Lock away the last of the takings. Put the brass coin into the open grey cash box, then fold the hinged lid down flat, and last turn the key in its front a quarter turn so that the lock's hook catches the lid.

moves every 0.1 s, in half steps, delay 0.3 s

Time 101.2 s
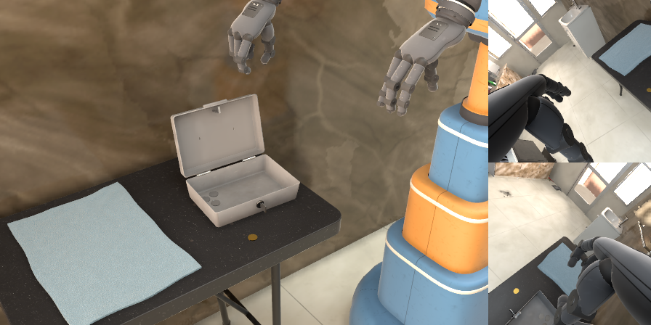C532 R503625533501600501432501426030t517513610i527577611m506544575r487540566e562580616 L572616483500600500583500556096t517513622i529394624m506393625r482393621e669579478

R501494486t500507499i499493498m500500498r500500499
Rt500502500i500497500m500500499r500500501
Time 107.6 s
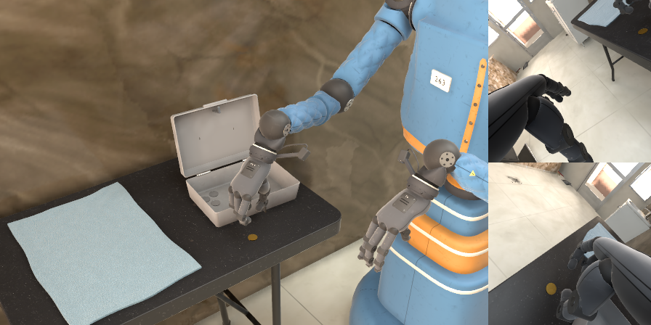C532 R501711518500600500435500424020t517521608i526571609m506544575r487540567e560674601 L573705483500600500583500556096t517513622i529394623m506393625r482393621e665685486

R502560499
R500552500
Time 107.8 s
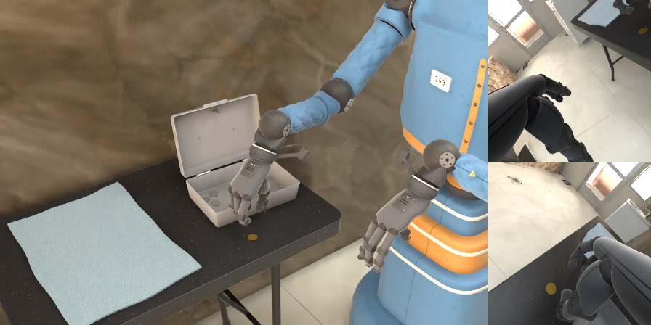C532 R501711518500600500435500424020t517521608i526571609m506544575r487540567e560674601 L573705483500600500583500556096t517513622i529394623m506393625r482393621e665685486

R501540502
R503530501
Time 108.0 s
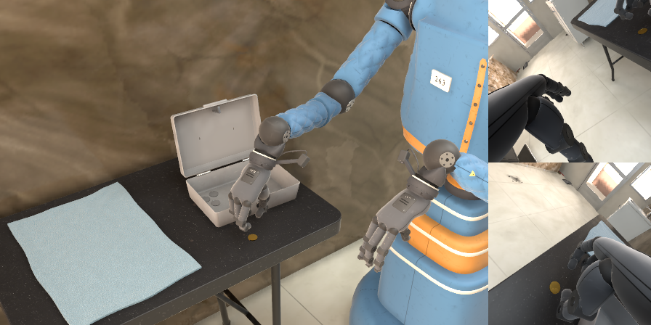C532 R501715518500600500435500424020t517521608i526571609m506544575r487540567e561674600 L573705483500600500583500556096t517513622i529394623m506393625r482393621e665685486

R503514501
R501502502
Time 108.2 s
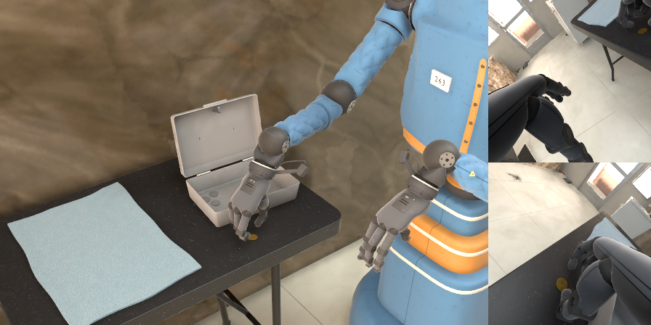C532 R501723518500600500435500424020t517521608i526571609m506544575r487540567e562674599 L572705483500600500583500556096t517513622i529394623m506393625r482393621e665685486

hold
hold
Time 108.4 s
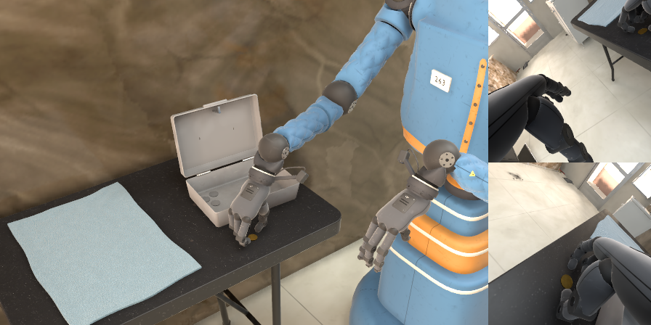C532 R501727517500600500435500424020t517521608i526571609m506544575r487540567e562674599 L573705483500600500583500556096t517513622i529394623m506393625r482393621e665685486

Rt500505500i500495500
R502500504
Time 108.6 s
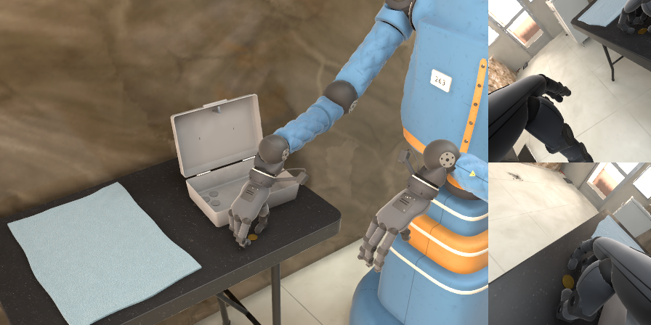C532 R501727517500600500435500424020t517521608i526571609m506544575r487540567e562674599 L573705483500600500583500556096t517513622i529394623m506393625r482393621e665685486

hold
R503498505i500495500
hold
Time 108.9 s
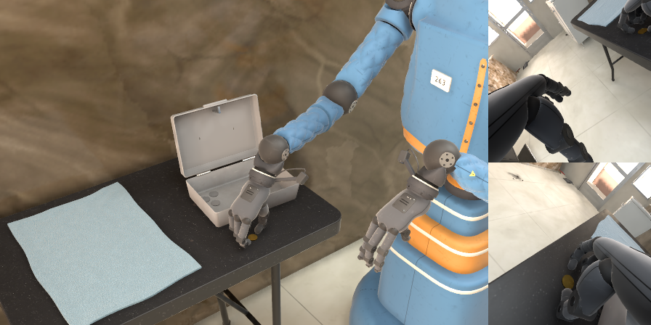C532 R501727517500600500435500424017t517523608i526569609m506544575r487540567e562674599 L573705483500600500583500556096t517513622i529394623m506393625r482393621e665685486

Rt500502500i500495500
Rt500502500i500496500
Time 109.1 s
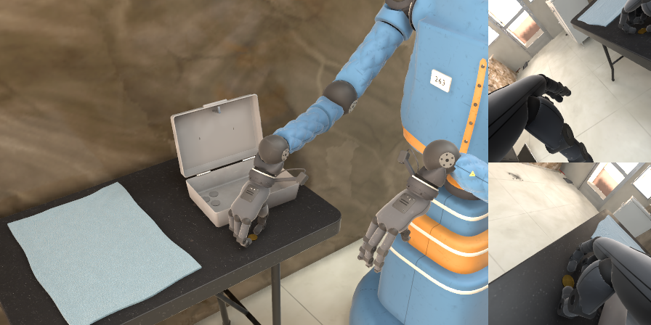C532 R501727517500600500435500424013t517525607i526566609m506544575r487540567e562674599 L573705483500600500583500556096t517513622i529394623m506393625r482393621e665685486

R501498502t500503500i500496500
R501498502t500501500
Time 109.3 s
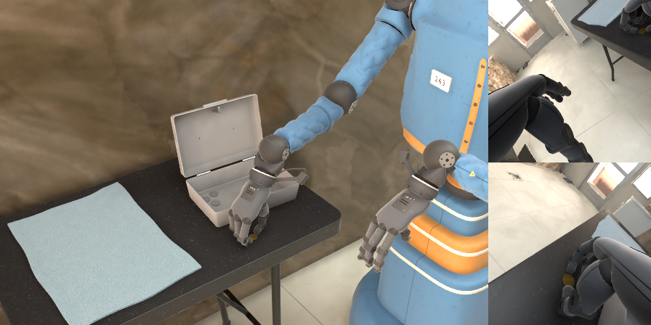C532 R501727517500600500435500424010t518527607i526564609m506544575r487540567e562674599 L573705483500600500583500556096t517513622i529394623m506393625r482393621e665685486

Ri500499499m500500499r500500499
Rt500503498i500497498m500500497r500500497
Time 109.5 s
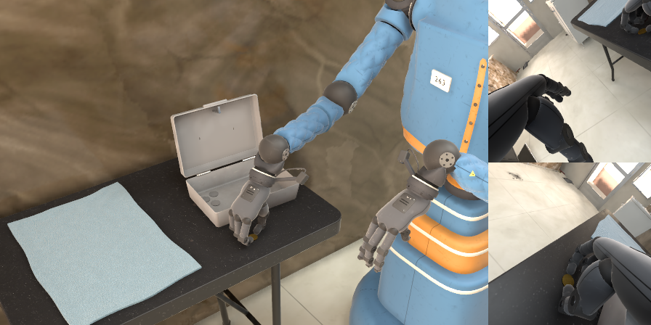C532 R501727518500600500435500424008t518528607i525561609m506544575r487540567e562674599 L573705483500600500583500556096t517513622i529394623m506393625r482393621e665685486

hold
Rt500504499i500495498m500500497r500500497
